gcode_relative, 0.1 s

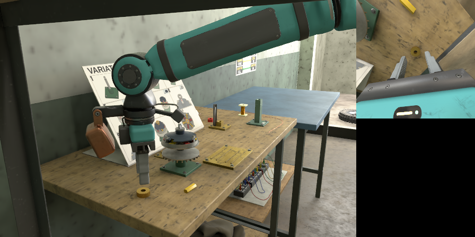R 637 -19 55, 0 0 -100, -39 92 0, 48. Camera 455 563 344, 16 -95 -26, -99 -16 -2

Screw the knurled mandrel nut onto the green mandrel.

G4 P0
